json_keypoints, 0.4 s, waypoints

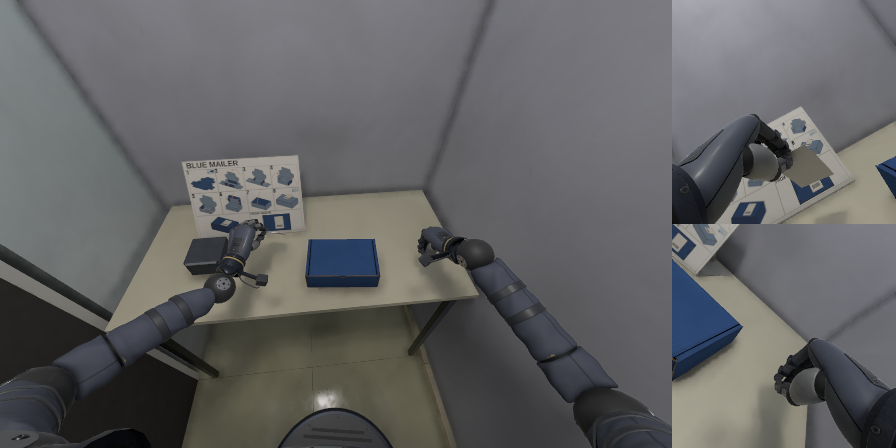R 600 -245 140, 21 2 -98, 95 24 21, 0, tips 15 41 124, 21 51 125, 4 49 125, -12 51 122, -28 53 109. L 623 260 175, 79 -17 -59, -60 -3 -80, 0, tips 15 -42 124, 20 -52 125, 4 -54 126, -12 -54 121, -28 -50 109. Base. Camera 130 3 747, 69 4 -73, 5 -100 0
{"right": {"points": [574.7, -247.2, 257.6, 590.8, -247.2, 138.3, 609.7, -242.4, 142.5], "thumb": [14.8, 41.1, 123.8], "index": [21.3, 51.2, 125.5], "middle": [3.7, 49.5, 124.9], "ring": [-12.4, 50.7, 121.6], "little": [-27.9, 53.1, 109.1]}, "left": {"points": [528.7, 280.7, 245.8, 617.3, 260.0, 167.0, 629.4, 260.6, 182.9], "thumb": [14.5, -41.9, 123.6], "index": [19.8, -52.2, 124.7], "middle": [4.1, -54.1, 125.7], "ring": [-11.9, -54.2, 120.7], "little": [-27.6, -50.3, 109.5]}, "base": [0.0, 0.0, 0.000]}

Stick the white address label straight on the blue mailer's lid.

{"right": {"points": [587.3, -233.9, 256.7, 602.2, -233.0, 137.2, 620.9, -226.8, 141.3], "thumb": [15.6, 44.3, 122.7], "index": [21.0, 49.0, 124.6], "middle": [3.7, 49.4, 124.9], "little": [-27.8, 53.0, 109.1]}, "left": {"points": [526.8, 251.2, 246.6, 615.8, 232.0, 167.8, 627.8, 232.8, 183.7], "thumb": [14.7, -50.8, 120.1], "index": [19.7, -43.3, 120.9], "middle": [3.8, -50.9, 123.9], "ring": [-11.8, -54.0, 120.6], "little": [-27.5, -50.3, 109.5]}}
